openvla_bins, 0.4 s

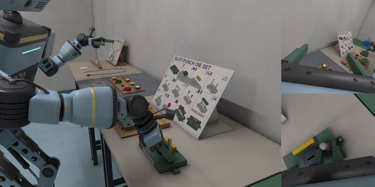R 92 201 686, 55 78 30, 3 34 -94, 20. L -225 -348 1434, 91 19 -37, -41 35 -84, 110. Camera 1260, -2 -94 -34

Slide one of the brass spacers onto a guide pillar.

128 128 128 128 128 128 83 128 128 128 128 128 128 255
